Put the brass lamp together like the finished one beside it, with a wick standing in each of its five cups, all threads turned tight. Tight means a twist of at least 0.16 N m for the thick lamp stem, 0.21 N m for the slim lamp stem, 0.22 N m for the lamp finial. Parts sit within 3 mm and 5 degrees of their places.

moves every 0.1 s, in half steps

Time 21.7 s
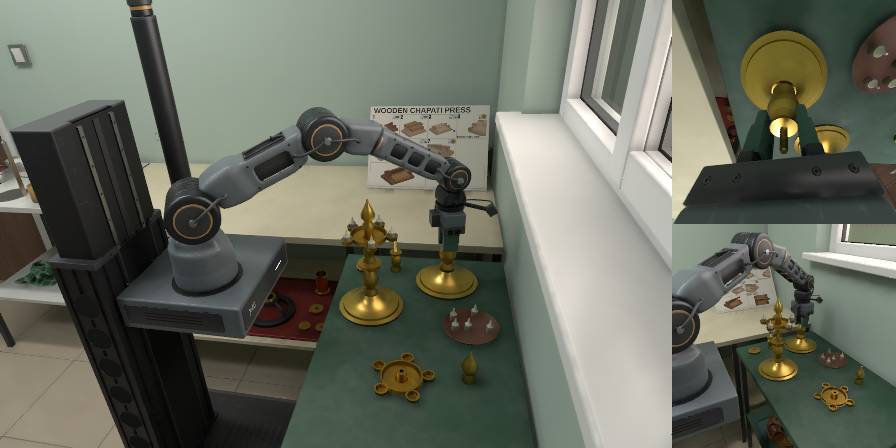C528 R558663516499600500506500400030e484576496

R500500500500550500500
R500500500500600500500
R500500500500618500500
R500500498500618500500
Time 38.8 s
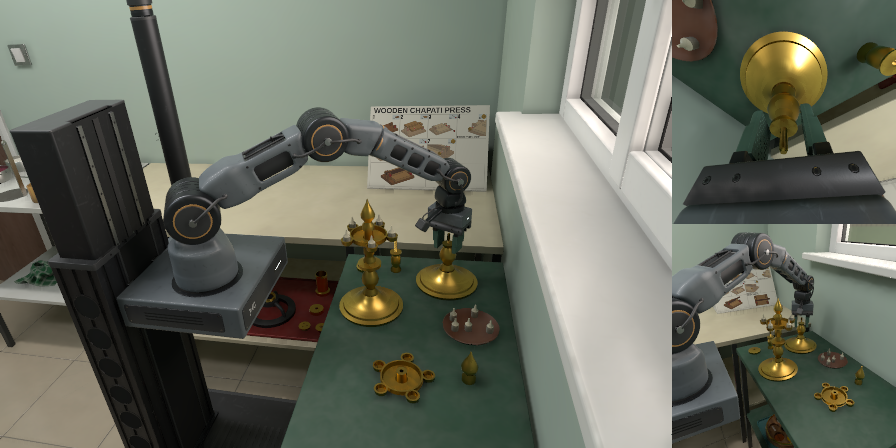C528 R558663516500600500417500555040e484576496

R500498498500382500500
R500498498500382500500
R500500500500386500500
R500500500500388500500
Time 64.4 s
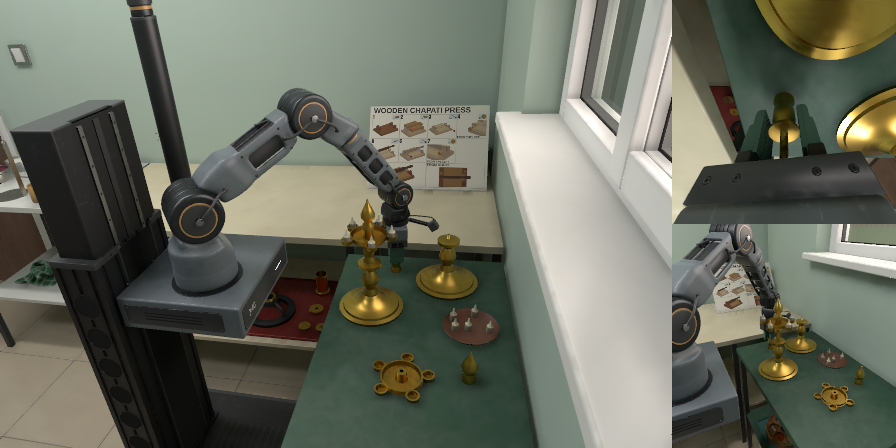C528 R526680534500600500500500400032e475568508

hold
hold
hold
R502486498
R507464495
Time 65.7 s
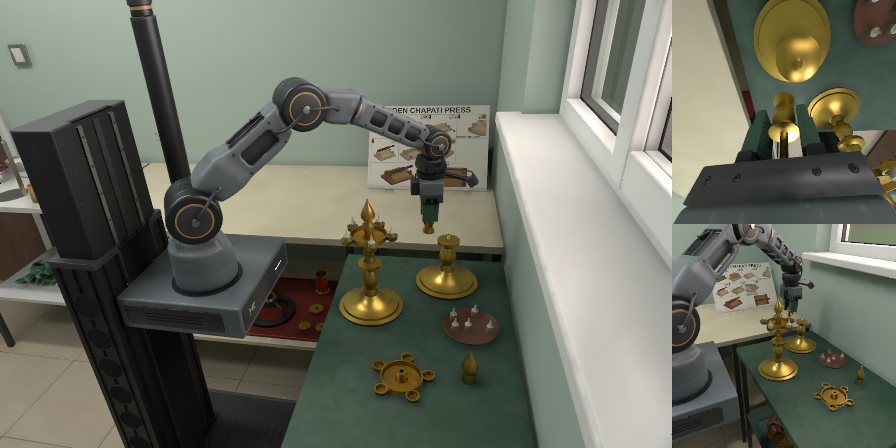C528 R548643522499600499493499400031e474560498

R560462462500504498500
R547482468500504500500
R531498477500504500500
R517504487
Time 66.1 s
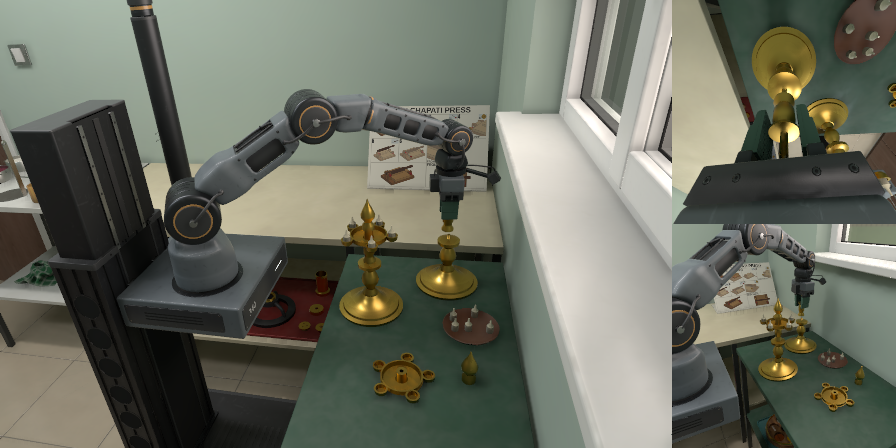C528 R557640516499600499490499400031e479566495

R507504495
R502504498
R500502500
hold
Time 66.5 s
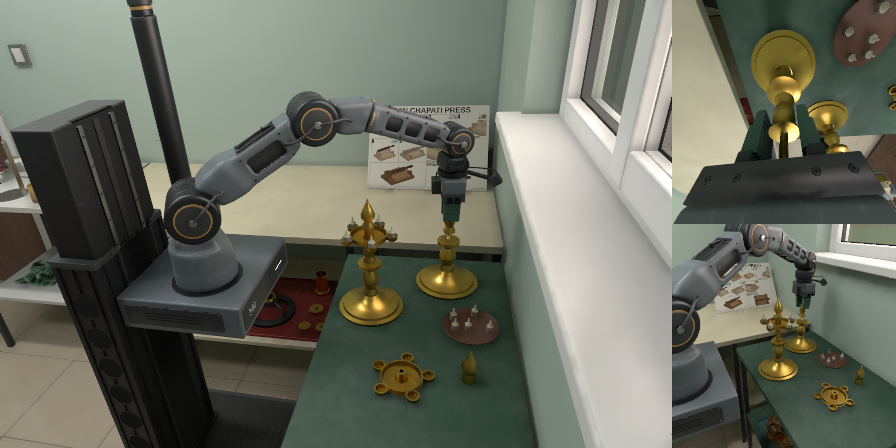C528 R558641516499600499490499400031e480567495

hold
hold
hold
R498500500
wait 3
R500500500
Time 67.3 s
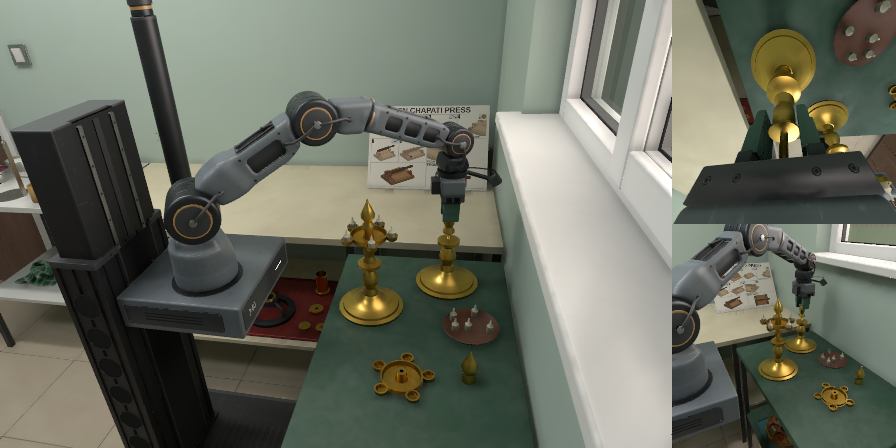C528 R558641516499600499490499400031e480567495

R500504500
R500506500
R500508500
R500508500
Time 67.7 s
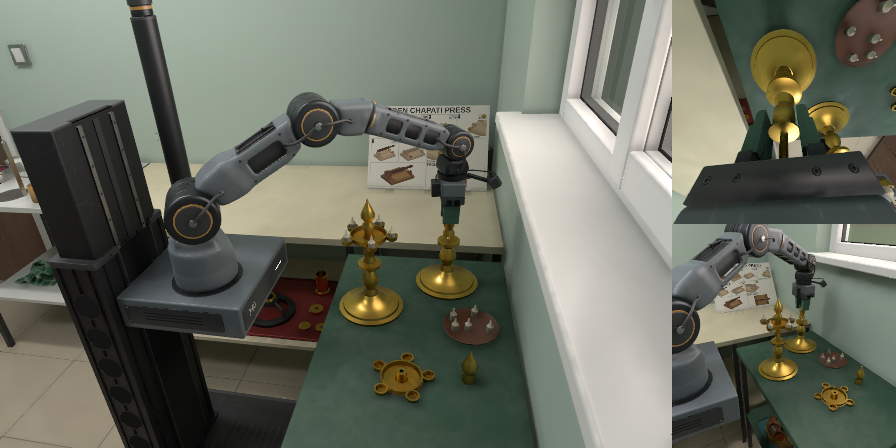C528 R558643516499600499490499400031e480568495

R500508500
R500506500
R500506500
R498506500
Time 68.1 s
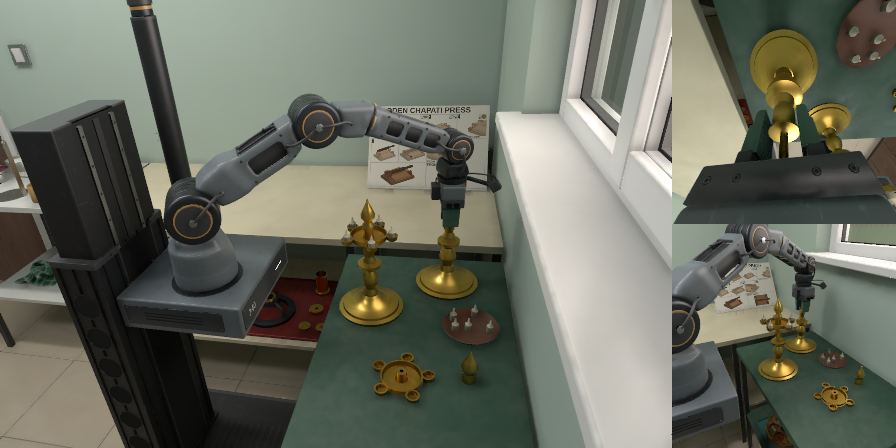C528 R558645516499600499490499400031e480569495

hold
R500502500500500500500
hold
hold
R500498500
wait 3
R500500500500550500500
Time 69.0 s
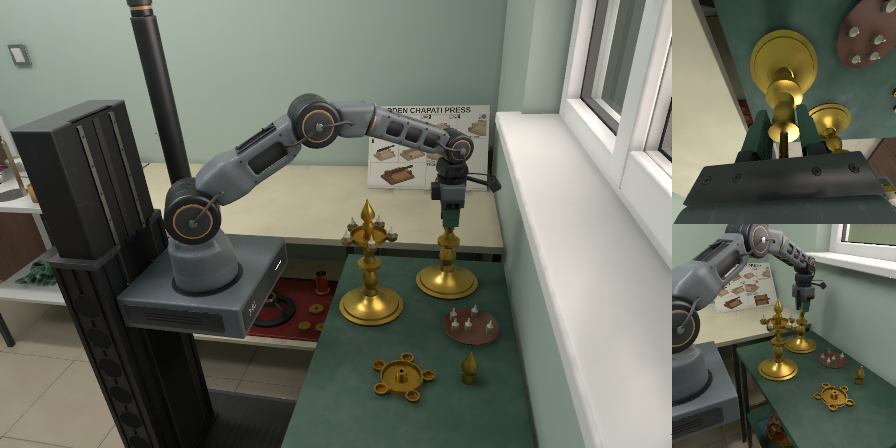C528 R558645516500600500485499401031e480568495

R500502500500600500500
R500502500500616500500
R500502500500618500500
R500502500500620500500
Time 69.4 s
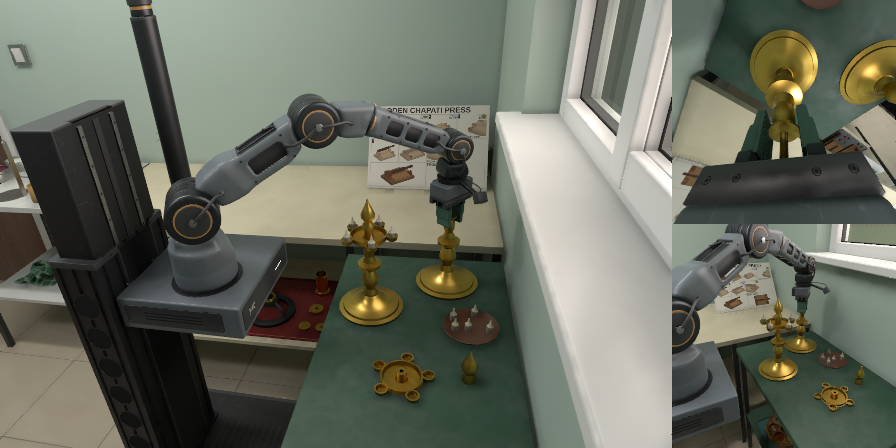C528 R558645516499600499414499448031e480569495

R500502500500618500500
R500502500500618500500
R500502500500618500500
R500502500500618500500
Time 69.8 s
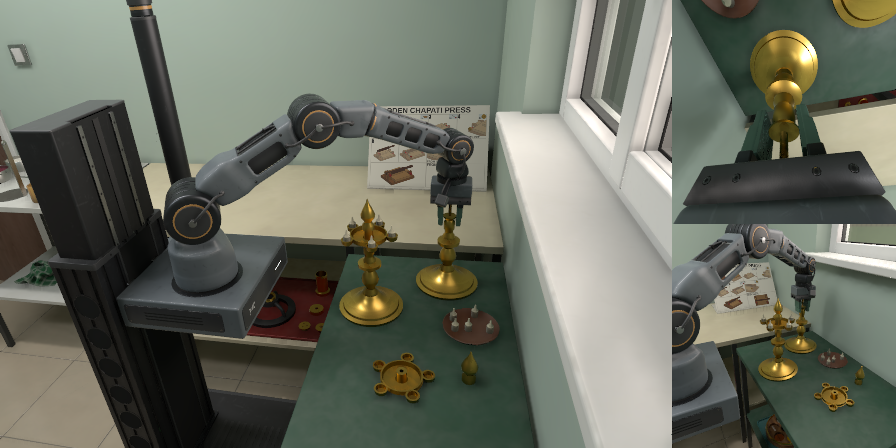C528 R558645516499600500406499534031e480569495

R500502500500620500500
R500502500500620500500
R500502500500618500500
R500502500500616500500
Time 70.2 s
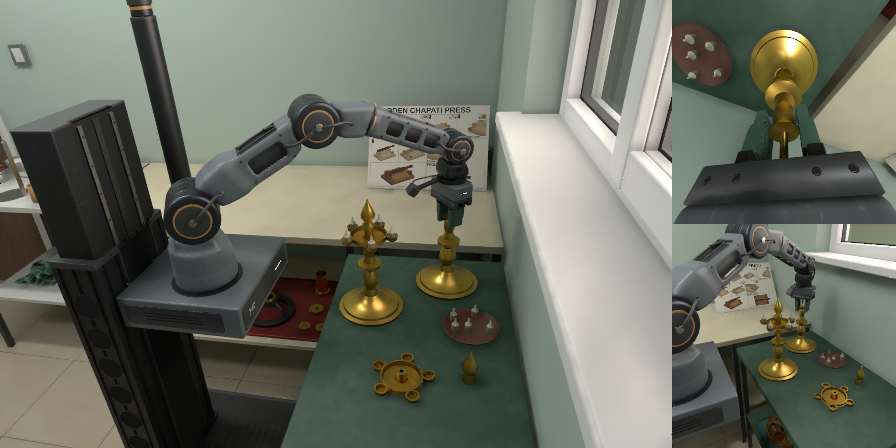C528 R558645516499600500459500591031e480569495

R500502500500618500500
R500502498500620500500
R500502498500618500500
R500502500500618500500
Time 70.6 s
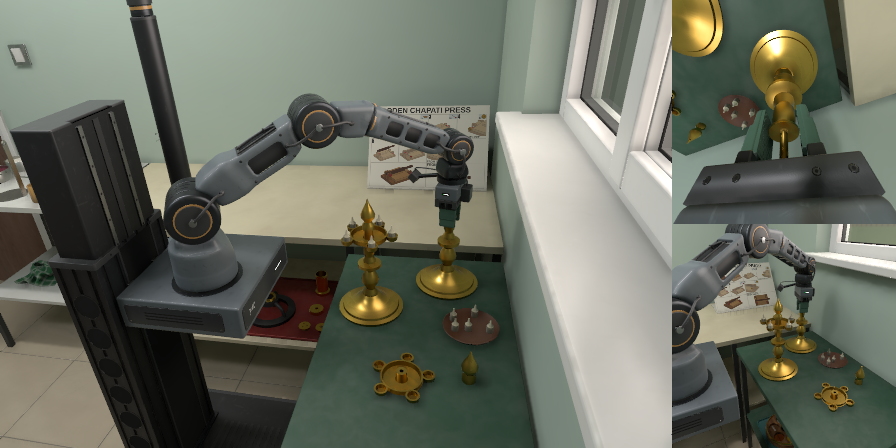C528 R558645516499600500555500584031e480568495

R500502500500618500500
R500502500500618500500
R500502498500620500500
R500502498500618500500
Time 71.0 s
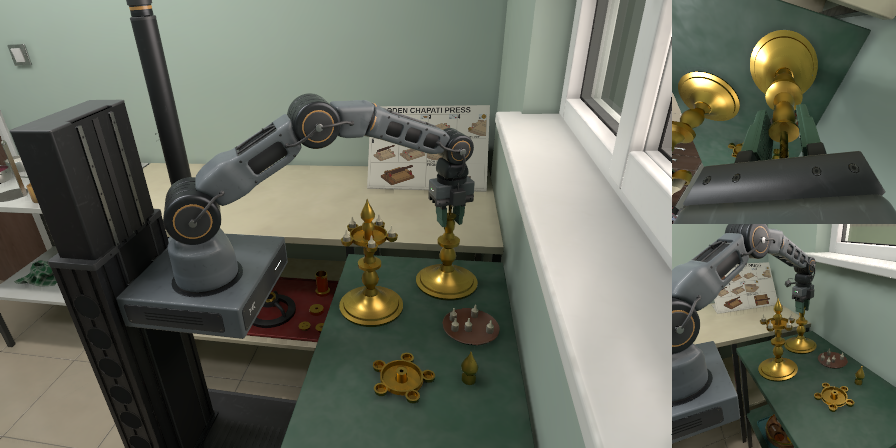C528 R558645516500600500600500509031e480568495

R500502498500618500500
R500502500500618500500
R500504500500612500510
R500504500500570500500
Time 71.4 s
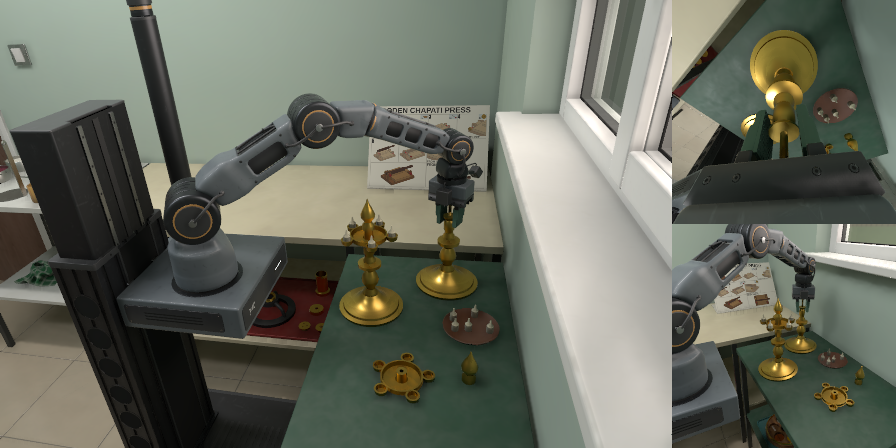C528 R558645516500600500579500438031e480568495

hold
hold
R500502500500500500500
hold
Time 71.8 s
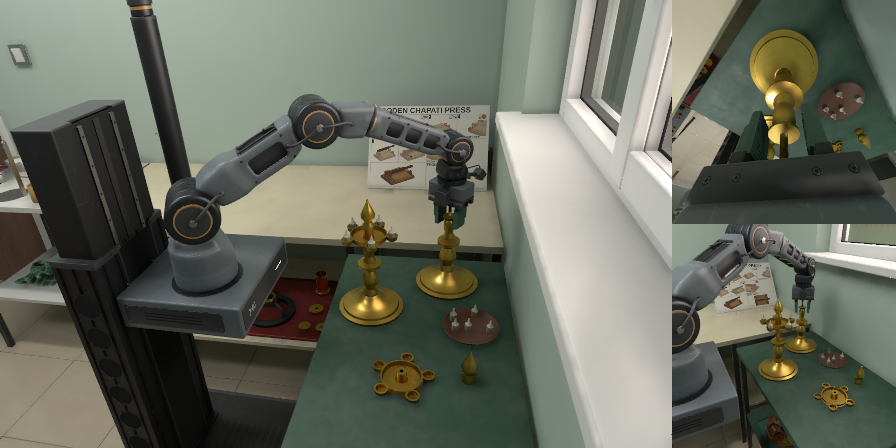C528 R558646516499600500571500430041e480569495

R500498498500492500500
R500500498500450500500
R500500500500406500500
R500500500500384500500
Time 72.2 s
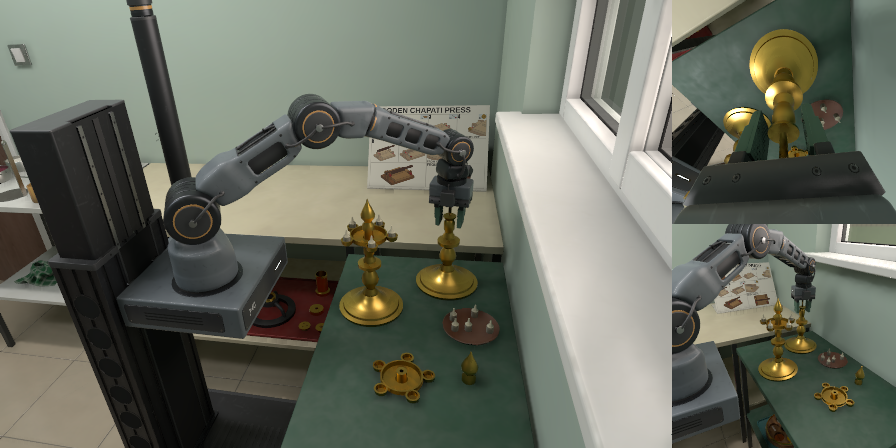C528 R558646516499600500592500460041e480569495

R500500500500380500500
R500500500500380500500
R500498500500382500500
R500498500500382500500
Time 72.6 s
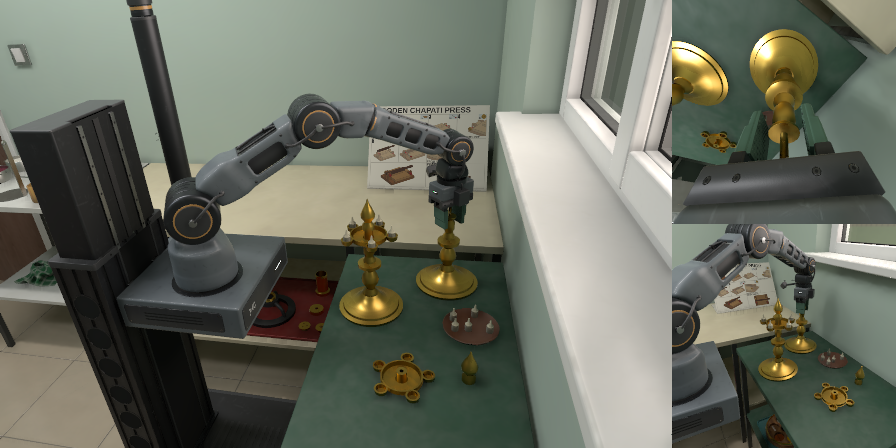C528 R558646516500600500582501557041e480569495

R500500500500382500500
R500500500500382500500
R500500500500382500500
R500500500500382500500
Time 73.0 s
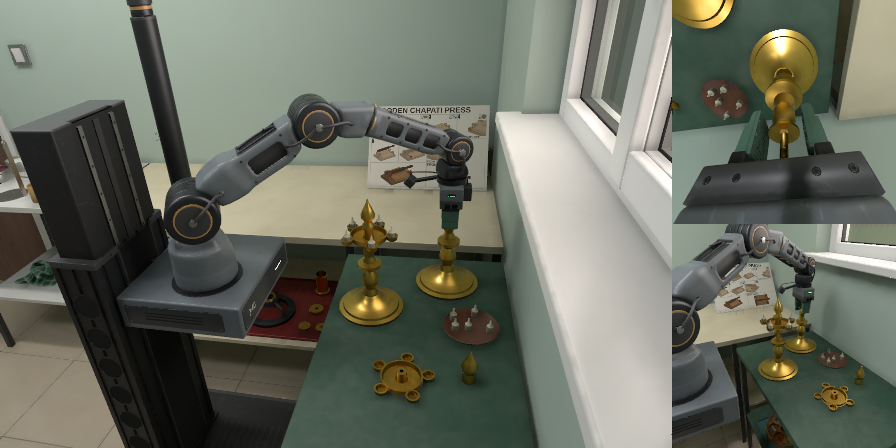C528 R558646516500600500507500600041e480568495

R500500500500382500500
R500500500500382500500
R500500500500380500500
R500500500500382500500
